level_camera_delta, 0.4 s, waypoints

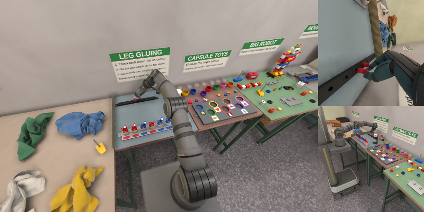R -144 587 627, -25 89 39, -84 1 -55, 1, tips 13 29 105, 13 48 106, 6 36 59. Base. Head -15 48. Camera 1443, 0 74 67, 100 0 0

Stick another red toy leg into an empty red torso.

R500425499500523501499t500505498i501494498m500500500 B500500500 E503497
